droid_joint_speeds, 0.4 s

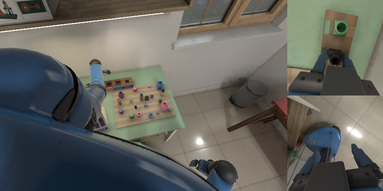R joints 7 -33 136 0 -103 -2, 230 -235 131, 0 0 -100, -8 -100 0, 94. L joints 48 37 43 -12 -78 86, 418 657 61, -14 15 -98, 75 66 0, 46. Torso joints 731. Base. Head 30 59. Camera 88 34 891, 44 26 -86, 50 -87 0

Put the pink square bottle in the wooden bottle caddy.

[0.01, 0.00, 0.00, 0.00, 0.00, -0.01, 0.00, -0.06, -0.22, 0.72, 0.03, -0.50, -0.16, 0.45, 0.000, 0.000, 0.000, 0.000, 0.00, 0.00]
